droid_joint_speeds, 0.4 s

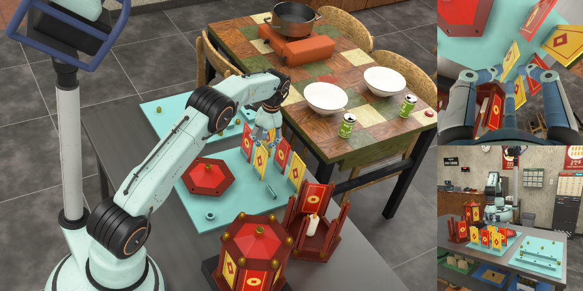R joints -22 50 57 -3 68 27, 606 241 1001, 0 -1 -100, 100 -7 0, 29, tips 0 -23 146, 19 11 146, -19 11 147. Torso joints 312. Base. Camera -242 -743 2186, 40 60 -69, 87 -49 8

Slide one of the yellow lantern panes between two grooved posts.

[0.01, 0.06, 0.01, 0.00, -0.07, -0.01, 0.87, 0.000, 0.010, 0.000, -0.011, -0.006, 0.000, 0.015, -0.008, -0.002, 0.000, 0.000, 0.000, 0.000]
